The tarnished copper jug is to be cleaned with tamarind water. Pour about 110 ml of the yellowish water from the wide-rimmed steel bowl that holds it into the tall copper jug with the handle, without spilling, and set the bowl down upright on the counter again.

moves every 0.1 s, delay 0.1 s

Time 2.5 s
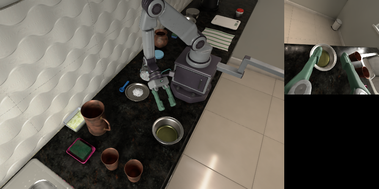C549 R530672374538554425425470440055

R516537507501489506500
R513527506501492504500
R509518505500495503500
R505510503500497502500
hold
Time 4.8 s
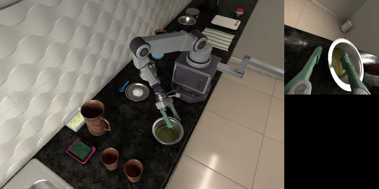C549 R540700372545558432437466430054

R501502500500500500460
R500501500500500500460
hold
R500499500
R500494500
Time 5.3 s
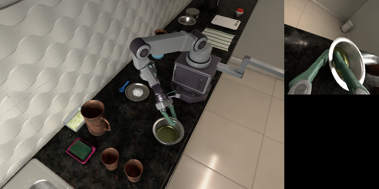C549 R541701372545558432437466430006

R500488500
R498480501499502501500
R495473500499504501500
R489467499499506500500
R482463499499508500500
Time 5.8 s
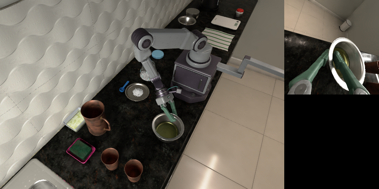C549 R538689372541558430434466433006

R474462499499510500500
R467463500499511500500
R462465501500512500500
R459468503501513500500
R458471506502514500500
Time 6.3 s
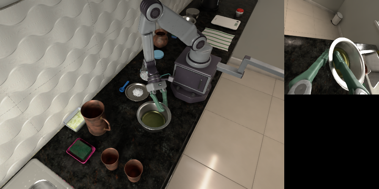C549 R520669373525560424421467449006

R458474509503515500500
R457476514505515500500
R457478518506515500500
R457481521507514501500
R458483524507514501500
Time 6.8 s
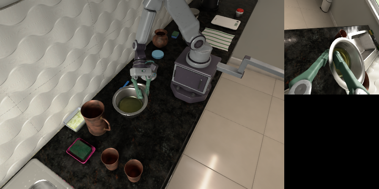C549 R496657381504568427409472469006

R458486526508513501500
R458489526509512501500
R460492524508510501500
R464494521507508501500
R470496516507506501500
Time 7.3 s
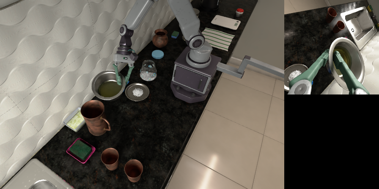C549 R474652394490579439405475484006

R475498512506504501500
R482499508504503501500
R489499505502502501500
R494499502
R497499501
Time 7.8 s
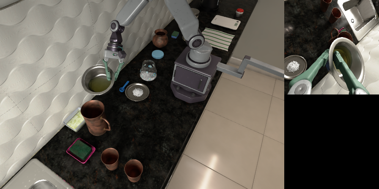C549 R465651398486582445404475487006

R499499500500500501500
R500499500
hold
hold
R499500497502500500500
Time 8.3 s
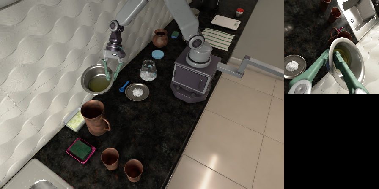C549 R464651398486582445404475487006

R499500494505500499500
R498499491509500499500
R496498490511500499500
R496497490512500499500
R497497492511500499500
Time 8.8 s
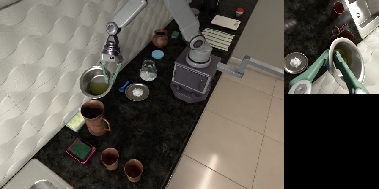C549 R463651394489591461403481483006

R497498495510500499500
R498498498508501499500
R499498499505501499500
R499499499504500500500
R500499499503500500500
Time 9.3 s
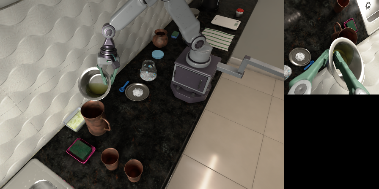C549 R462650392491596474403485481006

R500499499503500500500
R499499499503500500500
R499499498503500500500
R500498498503500500500
R500498499504500500500
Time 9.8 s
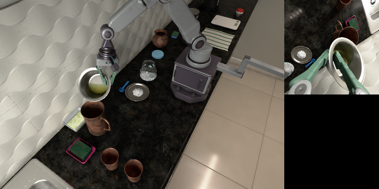C549 R462650391492598480403488480006

R500499499504500499500
R500499499503500499500
R499499498503500500500
R499499498504500500500
R499499498504500500500
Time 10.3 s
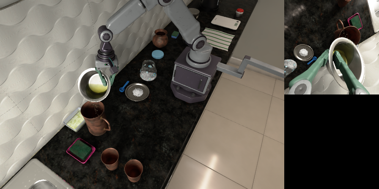C549 R462650391494599487403491479006

R500499498504500500500
R500499498504500500500
R500499498505500499500
R499499497505500499500
R499499498505500500500
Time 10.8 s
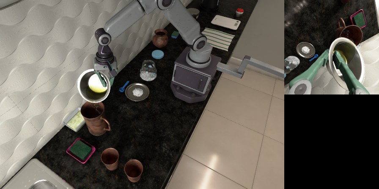C549 R462650389495600496402495479006

R499499498505500500500
R499498497506500499500
R499499496506500499500
R500499496506500499500
R500499496507500499500
